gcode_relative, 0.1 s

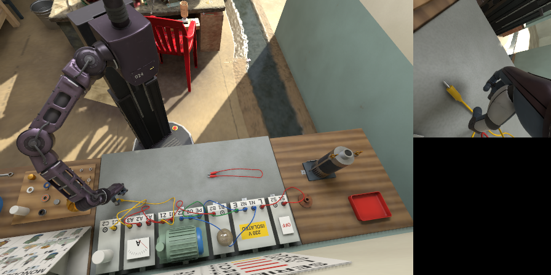R 363 -390 50, 40 7 -91, -63 75 -22, 21, tips 14 16 91, 14 63 92, 5 37 63, -8 34 55, -18 33 50. Base. Camera 738 -250 1026, -32 33 -89, 67 74 3

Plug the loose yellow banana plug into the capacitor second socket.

G91 G1 X0.9 Y-2.0 Z-3.1 A-2.0 B1.7 C-0.2 S20.8
